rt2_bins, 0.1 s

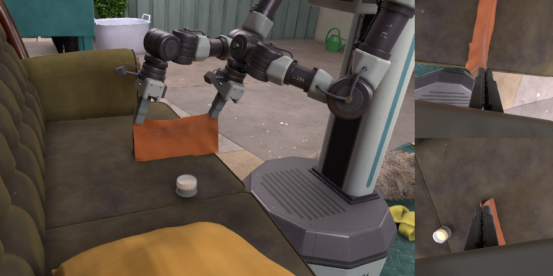R 600 -98 521, 31 4 -95, 0 -100 -4, 3. L 380 -96 521, 31 -18 -93, -3 -98 18, 3. Camera 781 780 926, -37 -82 -44, -92 38 7

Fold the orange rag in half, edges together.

0 125 128 136 130 127 129 241 125 127 136 124 125 127 241
